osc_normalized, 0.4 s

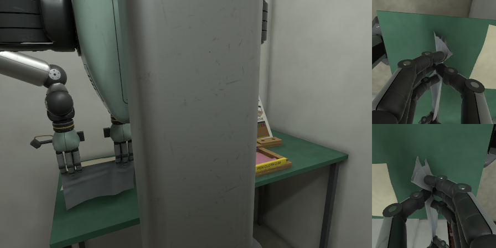R 381 46 147, 6 0 -100, -100 1 -6, 0, tips 0 -13 143, 23 -6 143, 0 4 147, -23 -5 144. L 384 218 147, 6 0 -100, 100 -2 6, 0, tips 0 12 143, 23 7 143, 0 -4 148, -23 5 144. Base. Camera -436 169 490, 88 -40 -26, -43 -90 -3

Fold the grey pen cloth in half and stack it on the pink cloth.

[-0.009, -0.224, 0.172, -0.001, -0.073, 0.001, 1.00, 0.000, 0.000, 0.000, 0.000, 0.000, 0.000, 0.000, 0.000, 0.000, 0.000, 0.000, 0.000, -0.011, -0.221, 0.174, -0.005, -0.072, -0.001, 0.99, 0.000, 0.000, 0.000, 0.000, 0.000, 0.000, 0.000, 0.000, 0.000, 0.000, 0.000, 0.000, 0.000, 0.000, 0.000]
